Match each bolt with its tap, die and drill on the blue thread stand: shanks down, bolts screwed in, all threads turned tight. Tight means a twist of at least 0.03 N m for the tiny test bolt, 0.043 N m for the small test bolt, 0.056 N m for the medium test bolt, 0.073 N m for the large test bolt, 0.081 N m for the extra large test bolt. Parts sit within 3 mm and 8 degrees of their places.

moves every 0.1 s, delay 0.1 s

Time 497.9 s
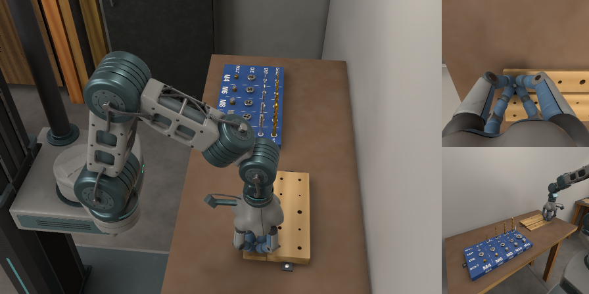C545 R522737412500600500577499563008t500486658i513500658m500514658r486500658e460636424

Rt500506500i494500500m500494500r506500500
Rt500503498i495500497m500496497r505500497
Rt500505496i491500494m500491494r509500494
Rt500508494i487500491m500486491r513500491
Rm500487492
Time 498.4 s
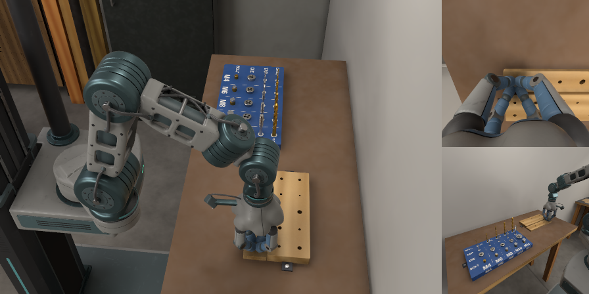C545 R522737412500600500577499563003t500489657i511500658m500511658r489500658e460636424

Ri488500493m500488493r512500493
hold
hold
R500492501
R500484504500498500500
R499478517499494500500
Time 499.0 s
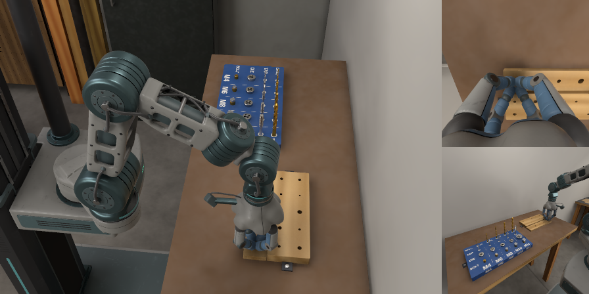C545 R522735412500600500577499564003t500489657i511500657m500511657r489500657e459636425

R499478531500489500500
R498482543500485500500
R497488548500483501500
R497492549500482501500
R498493546500481500500
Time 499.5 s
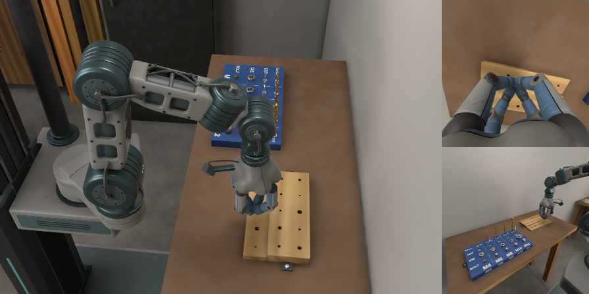C545 R521725432500600500560500580003t500489657i511500657m500511657r489500657e454635430

R497494543500481500500
R497495541501481501500e502500504
R498496539501481501500
R498496537500481500500
R498496537500482500500
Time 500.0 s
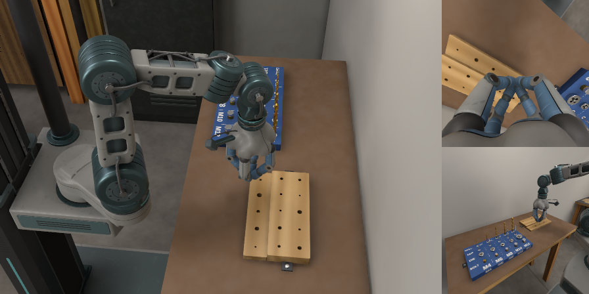C545 R520723454500600500529500596003t500489657i511500657m500511657r489500657e454635434

R498497536501482500500
R498497535501481500500
R498497535501481500500
R498497534500481500500
R498498533500481500500
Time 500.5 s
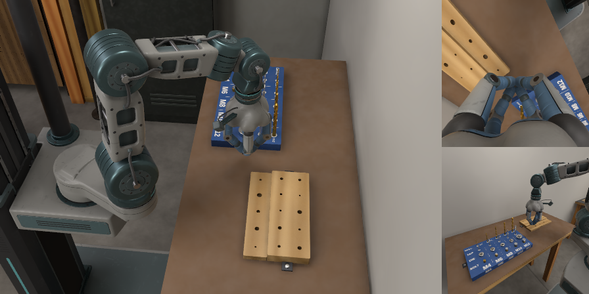C545 R518721473500600500494500600003t500489657i511500657m500511657r489500657e457635439

R498497533500481500500
R499497534501482500500
R498498533501482500500
R498498533500481500500
R498498534500481500500
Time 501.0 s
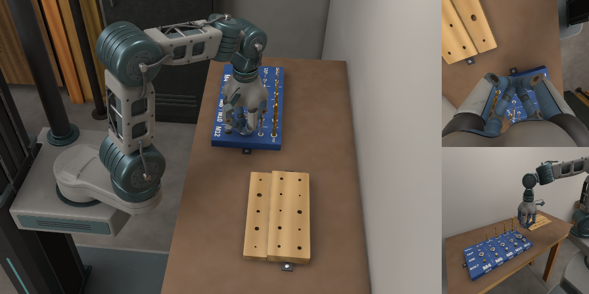C545 R517720490500600500461500592003t500489657i511500657m500511657r489500657e462635447

R498498534500481500500
R498498533500481500500
R498498534500482500500
R499499535501482500500
R498499535501481500500
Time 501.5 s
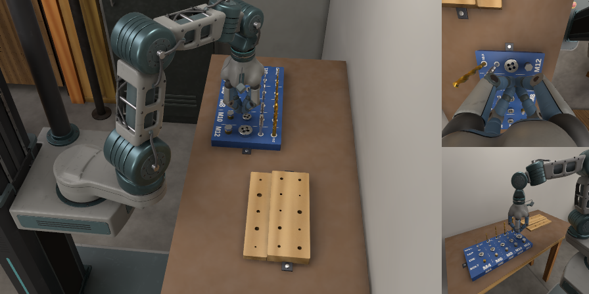C545 R516718509500600500432500573003t500489657i511500657m500511657r489500657e467636457

R498499535500481500500
R498499537500481500500
R498499539501482499500
R497499540501482499500
R497500542500482500500
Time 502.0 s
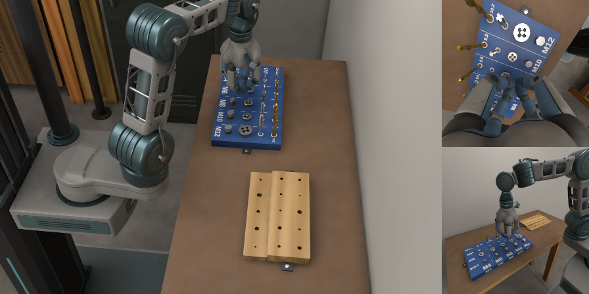C545 R515718528500600500411500545003t500489657i511500657m500511657r489500657e472638470

R498501544500481500500
R498503547500481500500
R497505549501482500500
R497511548501484499500
R497515541501487499500
